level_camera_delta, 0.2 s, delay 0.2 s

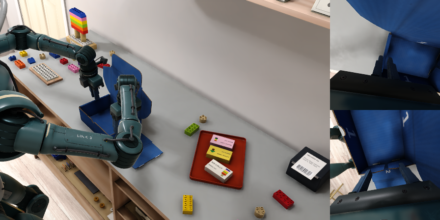R -126 872 1027, -7 99 8, 75 0 66, 76. L -268 854 1200, 7 99 13, 66 6 -75, 14. Base. Camera 954, 2 61 79, 100 -3 0

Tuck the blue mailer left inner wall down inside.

R501512500498500501502 L503501500504500504494 B500500500
